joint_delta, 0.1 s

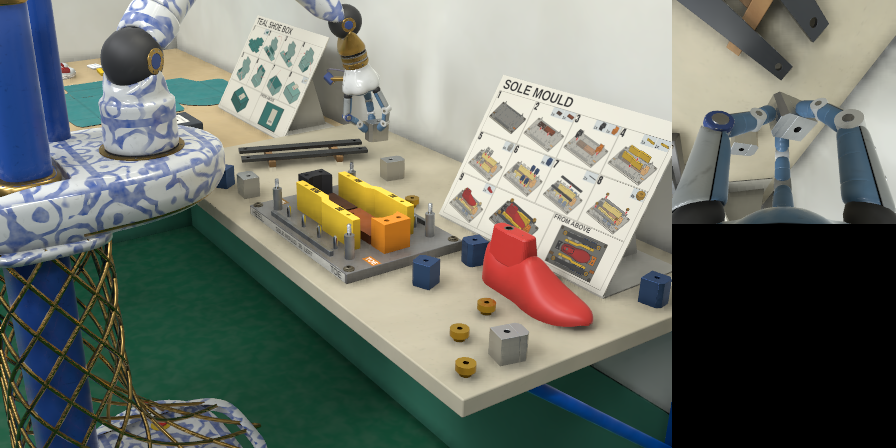R joints -33 51 -35 91 40 35 -10, 635 76 910, 26 -3 -97, 95 -15 26, 30, tips 0 -19 144, 23 10 145, -23 10 145. Torso joints 590. Base. Camera -428 -1516 1487, 47 79 -40, 85 -52 -1

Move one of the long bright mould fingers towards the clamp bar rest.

R470475475567519481513485t500514493i468490481m533490481 B500500500
